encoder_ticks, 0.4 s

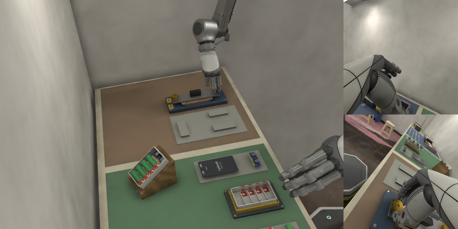R joints -43 86 -28 88 -8 37 38, 189 -600 49, -1 1 -100, 60 80 0, 19, tips 15 29 134, 26 64 135, 7 63 135, -11 45 62. L joints 18 25 -38 126 -15 -59 90, 610 68 340, 53 -61 -59, -85 -35 -40, 104, tips 9 10 133, 25 -112 135, 7 -113 135, -11 -113 131. Torso joints 915. Base. Camera 1149 425 944, -48 -66 -58, -76 64 -10
1561,3022,1734,3048,1951,2473,2480,19,15,29,134,26,64,135,7,63,135,-11,45,62,2250,2334,1614,3485,1878,1379,3071,104,9,10,133,25,-112,135,7,-113,135,-11,-113,131,915,0,0,2048

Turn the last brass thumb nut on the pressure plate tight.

1379,2786,2009,3268,2140,2013,2621,4,16,46,129,25,56,132,6,55,132,-11,47,60,2250,2334,1615,3485,1878,1379,3071,104,9,10,133,25,-112,135,7,-113,135,-11,-113,131,915,0,0,2048
